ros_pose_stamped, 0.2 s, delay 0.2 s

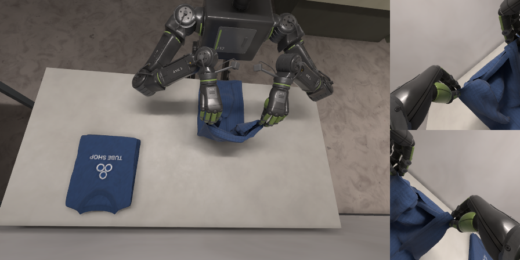R 471 -103 1094, 34 6 -94, 92 16 35, 0, tips 14 38 126, 22 53 126, 3 53 127, -13 47 122, -28 49 109. L 474 97 1095, 33 -6 -94, -93 16 -34, 0, tips 14 -39 125, 21 -53 126, 4 -53 126, -13 -47 122, -27 -49 110. Base. Camera 728 -237 1740, -31 9 -95, 0 100 10
right_pose: {position: {x: 0.4709, y: -0.1035, z: 1.0938}, orientation: {x: 0.633, y: 0.754, z: 0.135, w: 0.112}}
right_gripper: {position: 0.0000}
right_thumb: {thumb_x: 0.0143, thumb_y: 0.0383, thumb_z: 0.1259}
right_index: {index_x: 0.0223, index_y: 0.0533, index_z: 0.1265}
right_middle: {middle_x: 0.0028, middle_y: 0.0528, middle_z: 0.1273}
right_ring: {ring_x: -0.0127, ring_y: 0.0471, ring_z: 0.1217}
right_little: {little_x: -0.0278, little_y: 0.0494, little_z: 0.1094}
left_pose: {position: {x: 0.4741, y: 0.0970, z: 1.0945}, orientation: {x: -0.633, y: 0.755, z: -0.131, w: 0.111}}
left_gripper: {position: 0.0000}
left_thumb: {thumb_x: 0.0144, thumb_y: -0.0391, thumb_z: 0.1250}
left_index: {index_x: 0.0214, index_y: -0.0531, index_z: 0.1260}
left_middle: {middle_x: 0.0035, middle_y: -0.0530, middle_z: 0.1256}
left_ring: {ring_x: -0.0126, ring_y: -0.0473, ring_z: 0.1220}
left_little: {little_x: -0.0273, little_y: -0.0488, little_z: 0.1095}
base: {forward: 0.0000, left: 0.0000, turn_left: 0.000}

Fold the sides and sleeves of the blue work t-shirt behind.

right_pose: {position: {x: 0.4732, y: -0.1032, z: 1.0945}, orientation: {x: 0.632, y: 0.755, z: 0.134, w: 0.112}}
right_thumb: {thumb_x: 0.0162, thumb_y: 0.0593, thumb_z: 0.1183}
right_index: {index_x: 0.0205, index_y: 0.0422, index_z: 0.1223}
right_middle: {middle_x: 0.0043, middle_y: 0.0442, middle_z: 0.1232}
right_ring: {ring_x: -0.0127, ring_y: 0.0473, ring_z: 0.1217}
right_little: {little_x: -0.0278, little_y: 0.0495, little_z: 0.1094}
left_pose: {position: {x: 0.4766, y: 0.0966, z: 1.0941}, orientation: {x: -0.633, y: 0.755, z: -0.131, w: 0.111}}
left_thumb: {thumb_x: 0.0166, thumb_y: -0.0563, thumb_z: 0.1182}
left_index: {index_x: 0.0203, index_y: -0.0432, index_z: 0.1223}
left_middle: {middle_x: 0.0041, middle_y: -0.0478, middle_z: 0.1235}
left_ring: {ring_x: -0.0126, ring_y: -0.0472, ring_z: 0.1220}
left_little: {little_x: -0.0271, little_y: -0.0492, little_z: 0.1095}
base: {forward: -0.0010, left: 0.0000, turn_left: 0.000}
